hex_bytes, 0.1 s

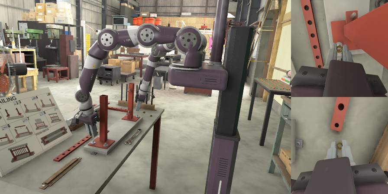R -37 494 1594, -27 96 -1, -10 -2 99, 16. L -239 448 989, 16 96 24, 84 0 -55, 16. Base. Camera 527, 1 24 97, 100 -5 0

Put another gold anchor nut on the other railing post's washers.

8837787BD84F7D4660FEF800800800800800800FF5800800800
